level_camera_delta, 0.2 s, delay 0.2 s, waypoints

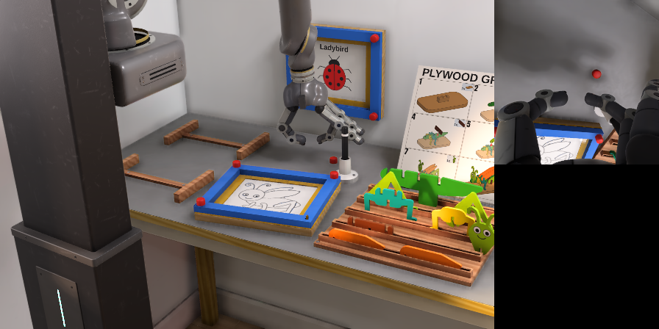R 125 760 1798, 10 99 2, 97 -10 -20, 27, tips 0 -27 158, 30 122 159, 0 24 160, -30 125 157. Base. Camera 826, -2 41 91, 100 6 0

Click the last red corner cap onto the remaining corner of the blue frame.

R554516508512518507501t500499500i500502498m500500500r500500500 B500500500
